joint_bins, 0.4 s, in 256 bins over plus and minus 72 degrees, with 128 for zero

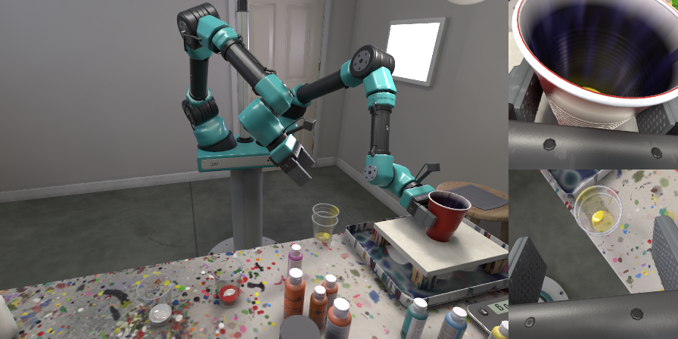R joints -22 46 88 32 24 107, 683 72 238, 29 64 -71, 91 -41 0, 94. L joints 13 53 96 0 -53 159, 797 425 125, 97 18 -17, 18 -98 -1, 77. Camera 1358 -173 571, -90 14 -42, 16 99 -1

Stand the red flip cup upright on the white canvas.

128 127 128 127 128 129 254 128 128 128 128 127 128 206
